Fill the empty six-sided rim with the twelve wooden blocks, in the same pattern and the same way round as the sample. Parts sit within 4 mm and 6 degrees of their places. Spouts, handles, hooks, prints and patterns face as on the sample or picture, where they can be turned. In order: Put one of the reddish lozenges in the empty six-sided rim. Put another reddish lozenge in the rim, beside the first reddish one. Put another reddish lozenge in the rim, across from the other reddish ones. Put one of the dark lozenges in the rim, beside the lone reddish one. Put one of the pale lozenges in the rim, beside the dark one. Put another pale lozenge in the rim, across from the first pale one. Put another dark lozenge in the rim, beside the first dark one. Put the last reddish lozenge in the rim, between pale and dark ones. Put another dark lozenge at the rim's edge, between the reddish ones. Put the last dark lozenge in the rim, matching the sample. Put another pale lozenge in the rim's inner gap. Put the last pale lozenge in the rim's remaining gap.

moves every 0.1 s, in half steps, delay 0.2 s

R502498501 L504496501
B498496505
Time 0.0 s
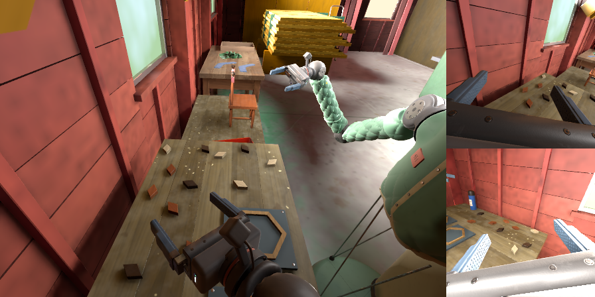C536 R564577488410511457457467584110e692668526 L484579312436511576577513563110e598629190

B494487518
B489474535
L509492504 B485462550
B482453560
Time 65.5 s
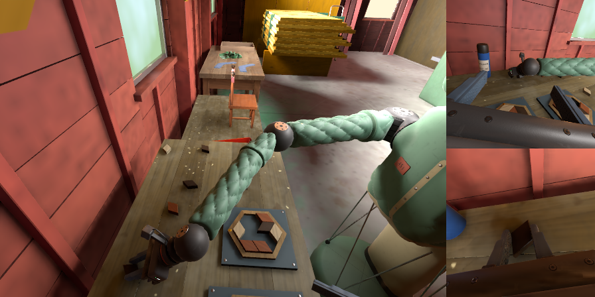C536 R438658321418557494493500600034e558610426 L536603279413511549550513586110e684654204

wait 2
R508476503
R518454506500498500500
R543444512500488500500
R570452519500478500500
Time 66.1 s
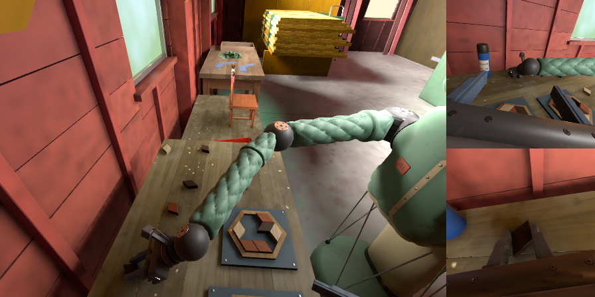C536 R439655321418557494493500600034e558607428 L535604279414511549550512586110e684654204

R588462527500474500500
R594472527500472500500e495478592
R600482526500472500500
R602486526500472498500
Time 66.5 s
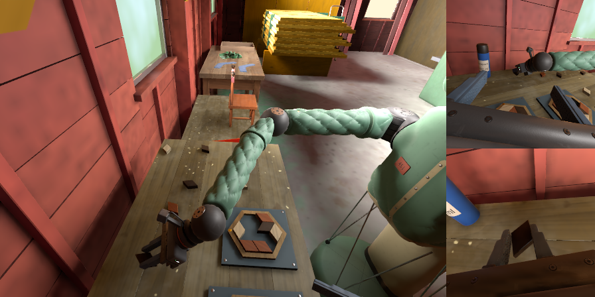C536 R454646325419556482478500598034e556600450 L536603279414511549550513586110e684654204

R604492526500472498500
R602492526500470498500e508496579
R604494526500470498500e511496575
R604494528500472500500e511496567
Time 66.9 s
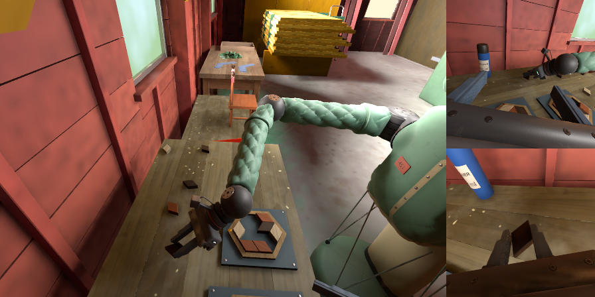C536 R475644330425556467459500591034e557597471 L536603279414511549550513586110e685654204

R604498526500472500500e514498566
R604500526500470500500e516498566
R604502526500470498500e516502562
R606502529500472498500e517502556
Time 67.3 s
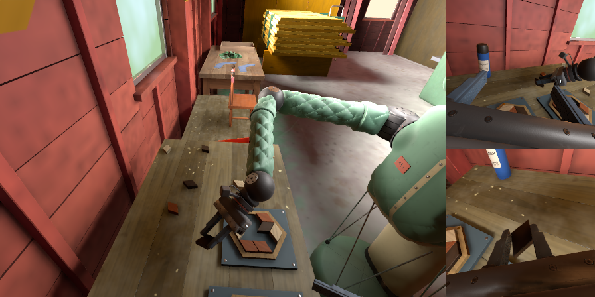C536 R496643336433556452441499581034e561595487 L536603279414511549550513586110e685654204

R606504529500472498500e518502558
R604508528500472500500e519502554
R592512523500474500500e516502544
R580514520500476500500e513504531
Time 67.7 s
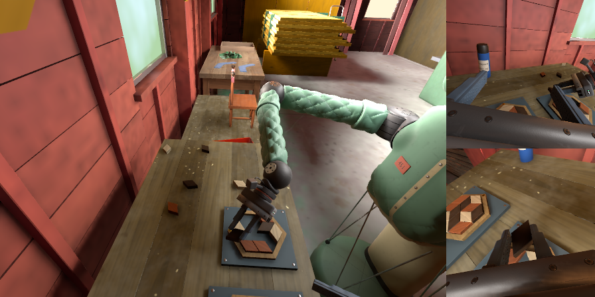C536 R518644342444557439426500568034e565595501 L536603279414511549550513586110e685654204

R557518514500482498500e508506521
R533518509500488498500
R514512503
R506502503
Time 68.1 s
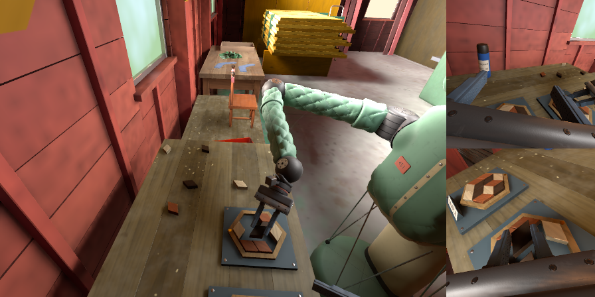C536 R532648345454557432417500556034e568596507 L536603279414511549550513586110e685654204

hold
hold
R502498502
R502500502
R502504502
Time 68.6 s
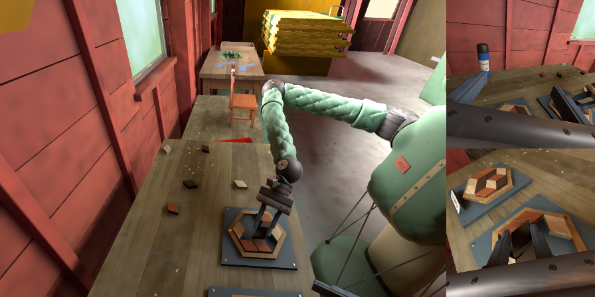C536 R533649346455557431416500555034e568596507 L536603279414511549550513586110e685654204

R502506502
R502508502
R502508500
R502508500
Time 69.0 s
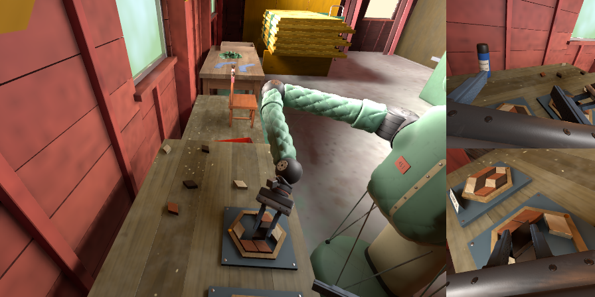C536 R533651346455557431416500555034e568598508 L535604279414511549550512586110e685654204

R502508502
R502508502
R502508500
R502506500e495506487
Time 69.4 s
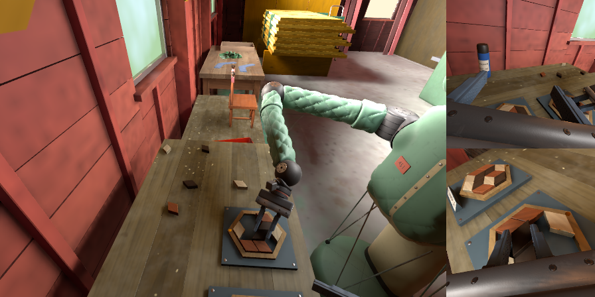C536 R533653346455557431416500555034e568600507 L536603279413511549550513586110e685654204

R502504500e497504494
R502502502e497506494
Re497506494
hold
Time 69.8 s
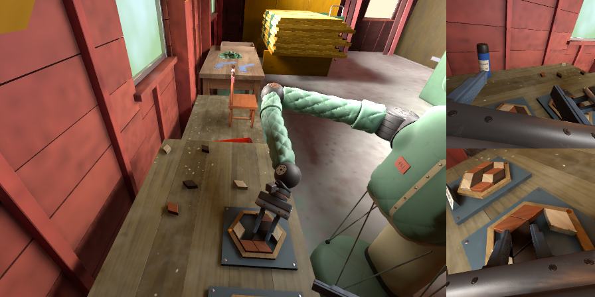C536 R533655345455557431416500555034e567601507 L536604279414511549550512586110e684654204

hold
R504498500500500500510
R502498500500500500507
hold
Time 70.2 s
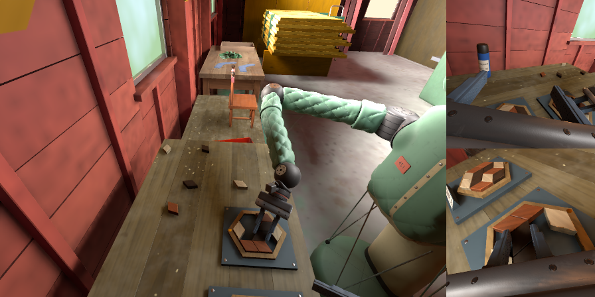C536 R533655345455557431416500555034e567601507 L536603279413511549550513586110e685654204

R502498502
hold
hold
R502494502
R502480502e498490496
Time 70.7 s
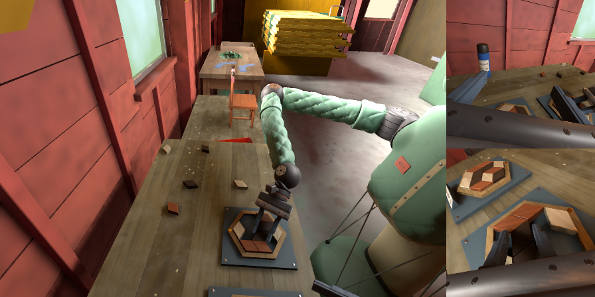C536 R533655345455557431416500555041e567601507 L536603279413511549550513586110e685654204

R500466502500502500512e499478494
R485462509500512500500e499478494
R466468517500522500500e497490492
R445478525500530500500e495506491
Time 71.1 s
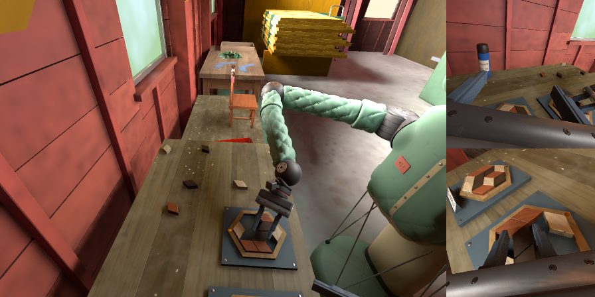C536 R532650346453557433418500558047e568598507 L536603279413511549550513586110e685654204

R431484529500534500500e492512483
R424494533500538500500e490512479
R424494533500538500500e490508479
R426496533500536500500e489512473
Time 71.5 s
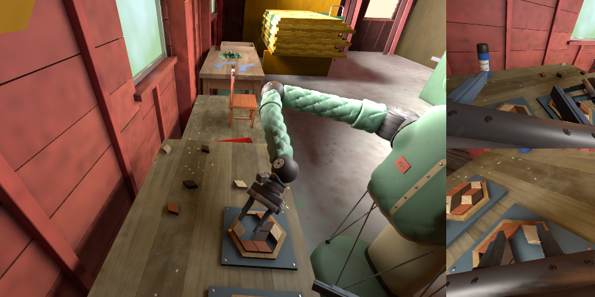C536 R518647351438557446434500575053e567598505 L535603279413511549550513586110e685654204

R424494535500538500500e487510469
R426496535500538500500e487508469
R426498535500538500500e486508462
R424500535500538500500e486510462
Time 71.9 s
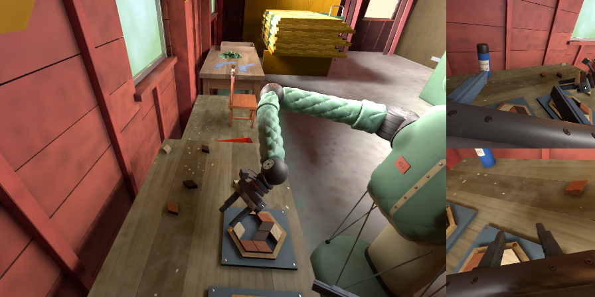C536 R502647358427558464457501590053e565599501 L536603279413511549550513586110e685654204

R426500533500538500500e484508456
R426500535502538500500
R428500533502536500500
R426502533500538500500
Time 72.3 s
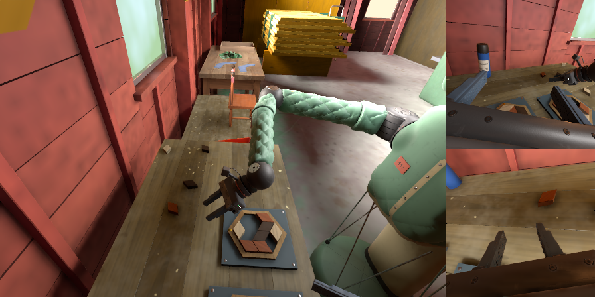C536 R485648365420559486483500599053e563600494 L535603279413511549550512586110e684654204

R426504535500538502500e483514444
R428506533500538502500e484508438
R428508533500536500500
R439514528502532500500
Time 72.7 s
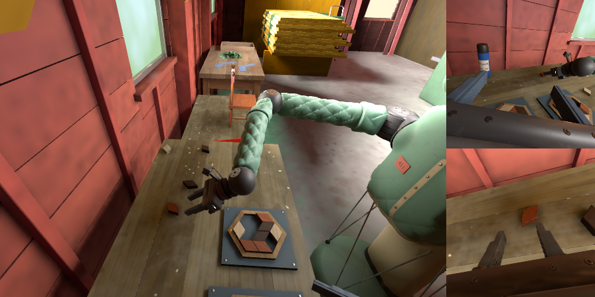C536 R469649372419558508511500599053e560601484 L535603279413511549550513586110e685654204

R449516525502528500500
R470518517500522500500
R485516511500514500500
R498508504500508500500
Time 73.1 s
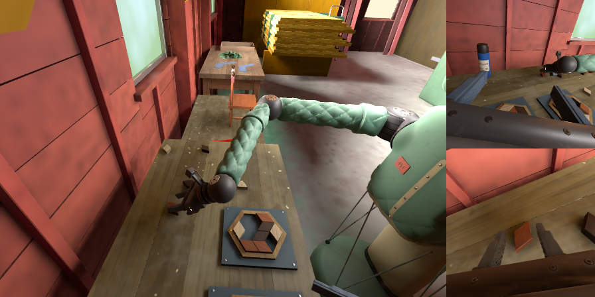C536 R458654377423559525531499595053e558604475 L535604279413511549550512586110e684654204

hold
hold
hold
R500508502498496502500
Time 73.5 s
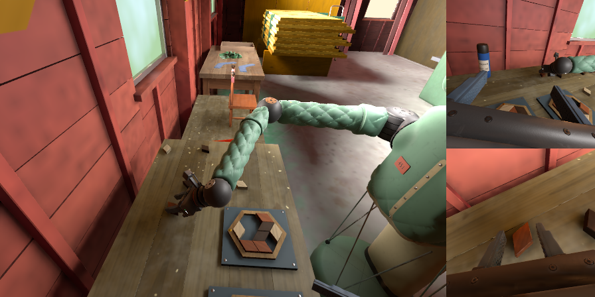C536 R457655377424559528534499594053e557605473 L536603279413511549550513586110e685654204

R498518502498492502477
R498516504
hold
hold
hold
